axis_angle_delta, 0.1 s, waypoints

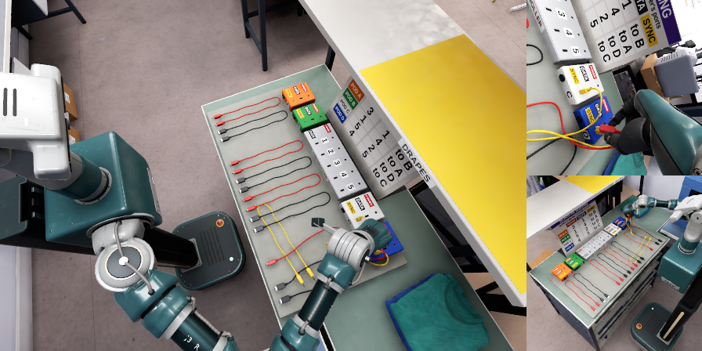R 612 -302 974, 14 -32 -94, 90 44 -2, 1, tips 15 35 125, 16 57 127, 7 45 63, -10 43 56, -22 41 51. Base. Camera 334 -294 1723, 9 37 -92, 93 -36 -5

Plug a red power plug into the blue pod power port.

position: 7.3 -0.3 -1.0; rotation: -0.68 -0.26 -0.69 19.0; gripper: 0.0; thumb: 0.2 1.7 -0.6; index: 0.3 -1.9 -0.7; middle: 0.0 0.0 0.0; ring: 0.0 -0.1 0.1; little: 0.1 0.0 0.0
base: 0.0 0.0 0.0
